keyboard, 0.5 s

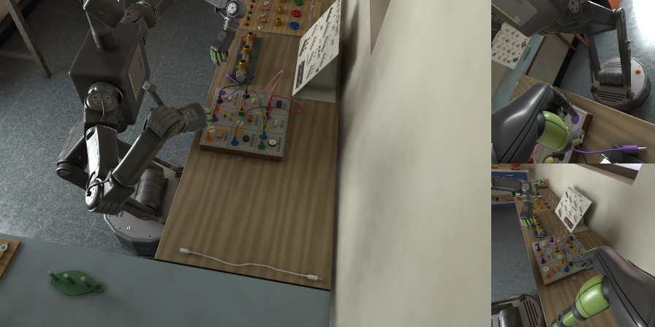R -157 869 780, -29 87 40, 81 -1 59, 96, tips 15 -12 123, 21 106 124, 4 106 125, -13 107 122, -28 104 102. L -77 1103 1334, 11 99 -6, 71 -4 70, 13, tips 15 -27 124, 15 -66 125, 7 -44 74, -10 -40 66, -21 -39 59. Base. Camera 1247, 2 81 59, 100 -2 0

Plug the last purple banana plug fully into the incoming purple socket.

L> d11 f36 w37 i17 e2 j11 x1 thumb 0 -1 0
